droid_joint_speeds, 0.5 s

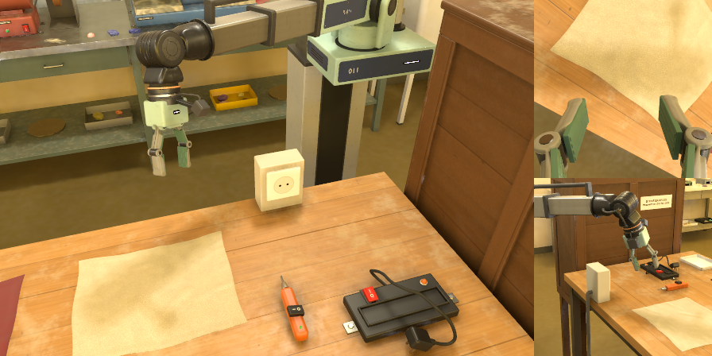R joints 58 96 159 164 15 -81 81, 546 -676 213, 36 -7 -93, 60 -74 29, 60. Torso joints 654. Camera 1330 -720 750, -76 24 -60, 30 95 -1

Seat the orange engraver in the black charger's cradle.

[-0.19, -0.11, -0.020, -0.020, 0.21, 0.31, 0.62, 0.37, 0.000]
